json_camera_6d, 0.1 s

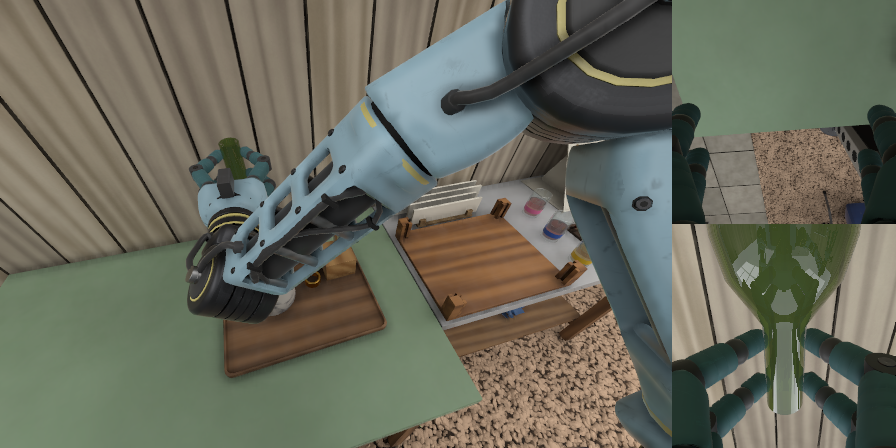R -155 -90 421, -26 -68 69, -97 18 -18, 21, tips 19 -18 129, 19 19 130, -19 19 130, -19 -18 130. L -495 111 282, 0 72 69, 98 -13 13, 112, tips 19 66 131, 19 -66 131, -19 -66 131, -19 66 131. Base. Head -10 44. Camera 616, 0 -72 -70
{"right": {"position": [-0.155, -0.090, 0.421], "rotation": [0.001, 0.713, 0.701, -0.967, 0.180, -0.182], "gripper": 0.021, "thumb": [0.019, -0.018, 0.129], "index": [0.019, 0.019, 0.130], "middle": [-0.019, 0.019, 0.130], "ring": [-0.019, -0.018, 0.130]}, "left": {"position": [-0.495, 0.111, 0.282], "rotation": [-0.181, -0.682, 0.708, 0.983, -0.125, 0.131], "gripper": 0.112, "thumb": [0.019, 0.066, 0.131], "index": [0.019, -0.066, 0.131], "middle": [-0.019, -0.066, 0.131], "ring": [-0.019, 0.066, 0.131]}, "base": [0.000, 0.000, 0.000], "head": [-0.182, 0.766]}

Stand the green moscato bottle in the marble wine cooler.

{"right": {"position": [-0.154, -0.057, 0.452], "rotation": [-0.002, 0.713, 0.701, -0.967, 0.178, -0.183], "gripper": 0.007, "thumb": [0.019, 0.009, 0.114], "index": [0.019, -0.024, 0.100], "middle": [-0.019, -0.024, 0.100], "ring": [-0.019, 0.023, 0.101]}, "left": {"position": [-0.495, 0.111, 0.282], "rotation": [-0.181, -0.683, 0.707, 0.983, -0.126, 0.131], "gripper": 0.112, "thumb": [0.019, 0.066, 0.131], "index": [0.019, -0.066, 0.131], "middle": [-0.019, -0.066, 0.131], "ring": [-0.019, 0.066, 0.131]}, "base": [0.000, 0.000, 0.000], "head": [-0.182, 0.766]}
